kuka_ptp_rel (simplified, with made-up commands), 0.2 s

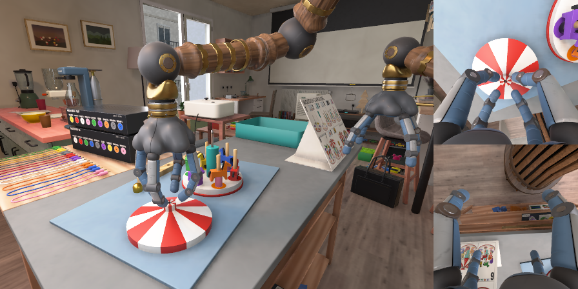R joints 51 -19 -74 118 -20 -111 -75, 408 10 130, 0 0 -100, 0 100 0, 195, tips 0 -110 179, 109 0 179, 0 109 179, -109 0 179. L joints 3 55 116 112 -48 -83 40, 221 646 92, 0 0 -100, 97 -23 0, 43, tips 0 31 179, 31 0 179, 0 -32 179, -32 0 179. Torso joints 548. Base. Camera -259 548 346, 96 -3 -28, -3 -100 0

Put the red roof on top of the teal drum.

L: PTP_REL {A1 0.02, A2 -0.54, A3 0.66, A4 -1.16, A5 0.63, A6 0.94, A7 0.37}
L: GRIP(43.5)
